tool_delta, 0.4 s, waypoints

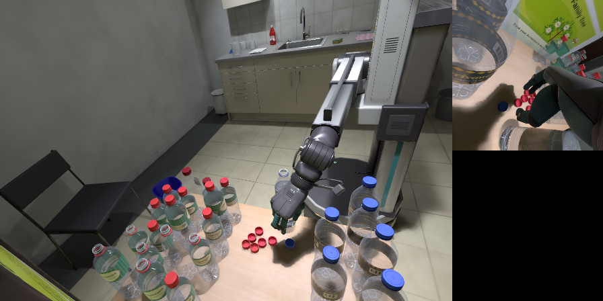R 78 572 421, -6 99 12, -83 2 -56, 44, tips 15 18 121, 24 77 123, 6 77 123, -8 31 78, -18 32 70. Camera 1409, -11 54 83, 98 20 0

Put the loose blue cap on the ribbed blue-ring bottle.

R507497589495488490499t500501500i500499500m500499500r500500500l500500501
